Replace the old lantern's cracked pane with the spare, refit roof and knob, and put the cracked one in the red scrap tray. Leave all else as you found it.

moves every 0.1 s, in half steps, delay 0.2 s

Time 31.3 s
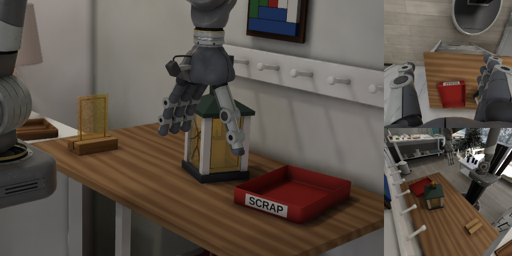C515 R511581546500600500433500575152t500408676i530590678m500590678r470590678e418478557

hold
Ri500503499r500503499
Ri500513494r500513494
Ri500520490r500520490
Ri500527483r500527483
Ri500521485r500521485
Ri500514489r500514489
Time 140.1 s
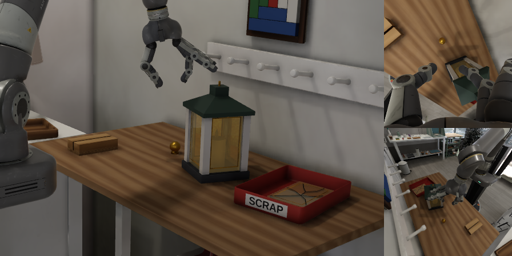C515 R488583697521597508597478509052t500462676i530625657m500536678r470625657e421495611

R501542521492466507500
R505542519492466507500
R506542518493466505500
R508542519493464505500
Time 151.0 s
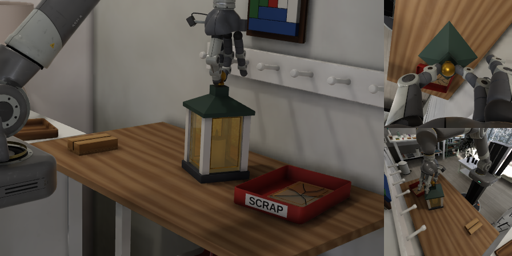C515 R523571666500600500557500582027t500474675i530595676m500524677r470603674e454499595

R498502503500602500500
R498502503500600500500
R498502503500600500500
R499502504500600500500
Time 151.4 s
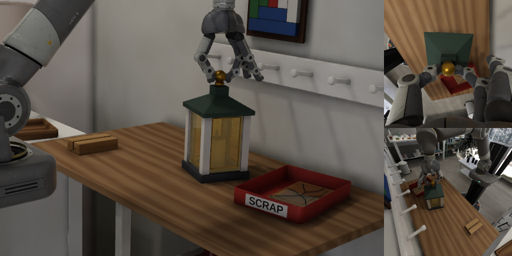C515 R523571665500600500600500508027t500474675i530595676m500524677r470603674e451499598

R499502504500600500500e494500508
R499502504501600498500
R500502503501600498500
R500502503500602500500
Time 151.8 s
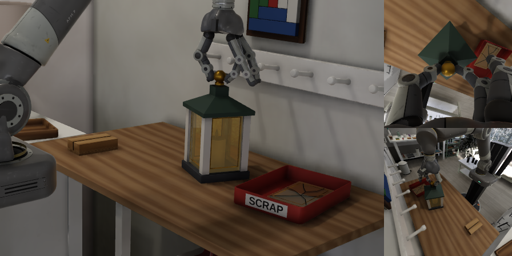C515 R522572666501600500583499444027t500474675i530595676m500524677r470603674e449498600

R502502504502602501500
R502502504500600500500
R502502501500600500500
R502502501500600500500
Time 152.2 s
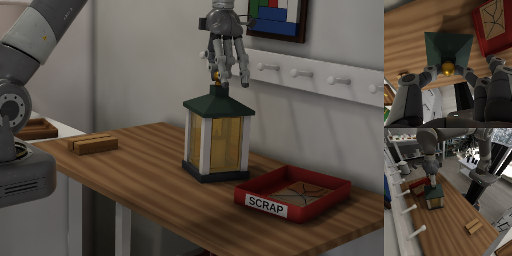C515 R522572666500600500520500402027t500474675i530595676m500524677r470603674e446499603

R502502501500600500500
R502502501500600500500
R503502500500600500500
R501502498501600498500
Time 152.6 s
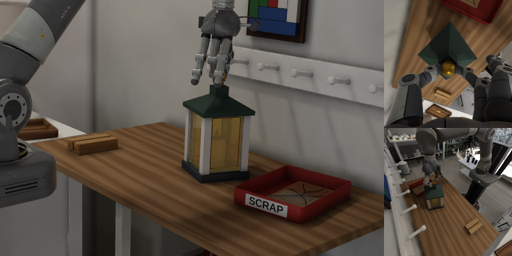C515 R522572666500600500446500416027t500474675i530595676m500524677r470603674e444500606

R501502498501594498500
R501502498500584500500
R501502498500556500500
R500502497500524500500
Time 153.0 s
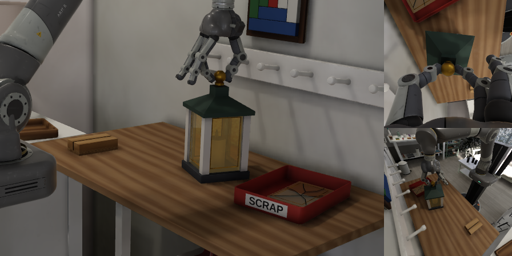C515 R522572666500600500404500472027t500474675i530595676m500524677r470603674e441500610

hold
hold
R500502497500492500500t500511497m500484495r500504498
R500502497500486500500t500503499m500495499r500501499
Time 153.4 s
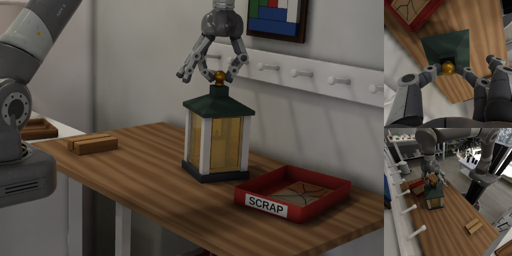C515 R522572666500600500401500483027t500474675i530595676m500524677r470603674e441501610

R500502497500484500500t500499500m500501500r500499500
R501502498500478500500t500498500m500502500r500499501
R501502498500458500500t500497500m500503500r500496502
R500500500500434500500t500497500m500503500
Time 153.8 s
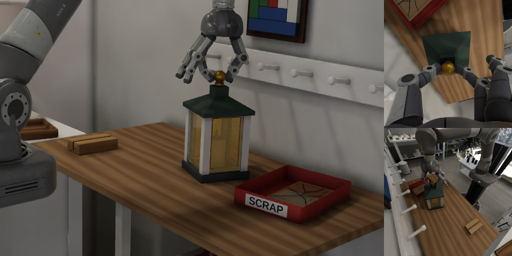C515 R523572666500600500404500471031t500472676i530595676m500526678r470603673e441500610

R500500500500416500500i500507497r500504498
R500500500500404500500t500498500i500518490m500502500r500515490
R500498500500398500500t500498500i500520488m500502500r500514491
R500498500500396500500i500516489r500515488
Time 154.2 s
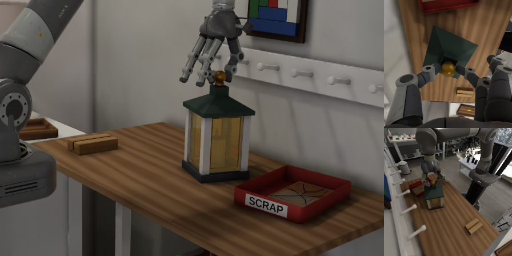C515 R523572666500600500447500415037t500469676i530607670m500529678r470608670e443500607

R498498499500398500500i500513490e516498480
R500500500500398500500i500509493
R500498500500398500500r500509493
R500498500500398500500
